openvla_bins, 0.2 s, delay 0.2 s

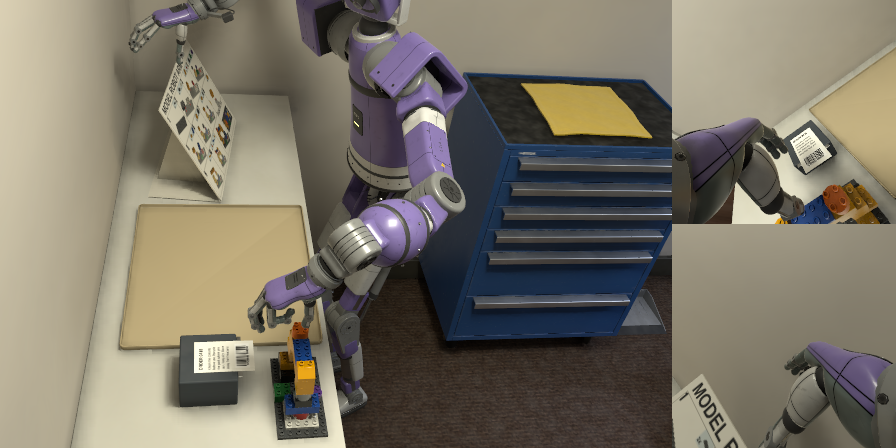R -439 -421 1722, -44 80 40, -77 -11 -63, 96, tips 15 -12 123, 21 106 124, 4 106 125, -13 107 122. L -95 178 1259, -11 78 62, 99 0 17, 65, tips 15 -7 124, 23 -87 126, 6 -87 125, -10 -40 66. Base. Camera 1990, 11 -78 -62

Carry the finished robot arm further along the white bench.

done
